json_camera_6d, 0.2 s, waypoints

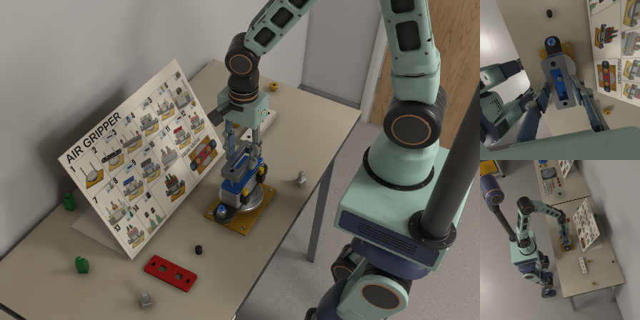R 4 -11 1228, -1 70 72, -87 -36 34, 47. Base. Camera 1054, 1 -69 -72
{"arm": {"position": [0.004, -0.011, 1.228], "rotation": [-0.493, 0.618, -0.612, -0.870, -0.362, 0.336], "gripper": 0.047}, "base": [0.000, 0.000, 0.000]}

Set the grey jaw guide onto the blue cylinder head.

{"arm": {"position": [0.004, -0.011, 1.228], "rotation": [-0.493, 0.618, -0.612, -0.870, -0.363, 0.335], "gripper": 0.038}, "base": [0.000, 0.000, 0.000]}
